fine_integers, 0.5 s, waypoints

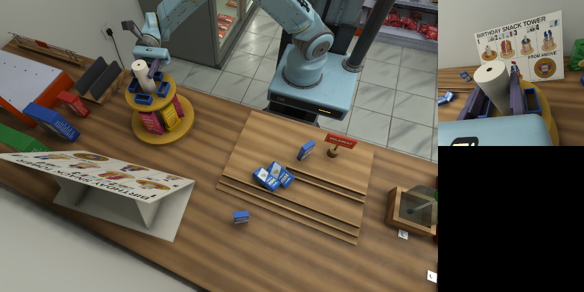R 505 -430 1086, 98 18 -4, 18 -98 -1, 41. Base. Camera 887 39 1604, -42 -25 -87, -40 92 -7
50530,-43023,108571,-21628,-1811,-20845,4140,0,0,0

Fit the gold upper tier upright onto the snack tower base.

50464,-43009,107079,-21620,-1799,-20843,3180,3,14,0
